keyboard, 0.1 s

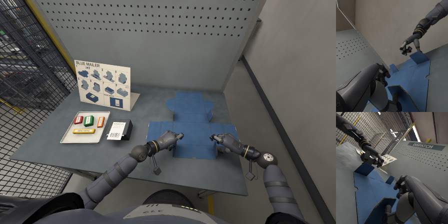R 246 609 273, -47 80 38, -62 -60 50, 30, tips 19 15 107, 16 78 107, 6 43 74, -10 40 66, -21 39 59. L 53 610 283, 51 80 32, -67 60 -43, 30, tips 19 -15 107, 16 -78 108, 6 -43 75, -10 -40 66, -21 -39 60. Base. Head 4 51. Camera 680, 0 78 63, 100 0 0

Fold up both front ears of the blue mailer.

R> a7 f9 w2 k2 e1 l2 thumb -1 0 1 L> d7 f9 w1 k2 q2 j2 thumb -1 0 0
